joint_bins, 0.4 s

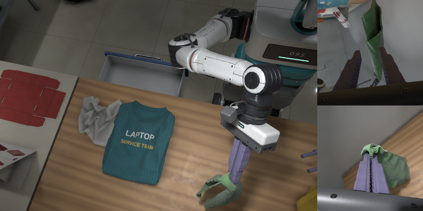R joints 122 26 -74 73 -106 97 94, 614 -169 1380, 72 -2 -69, -54 -64 -54, 3. L joints 50 72 -63 120 165 -18 -91, 483 105 1112, 45 -89 -7, 89 45 0, 39. Torso joints 396. Base. Camera 692 -266 2072, -30 -17 -94, -23 97 -10

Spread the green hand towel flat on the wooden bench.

125 130 132 129 125 130 177 10 128 128 128 128 128 128 128 78 128 128 128 128
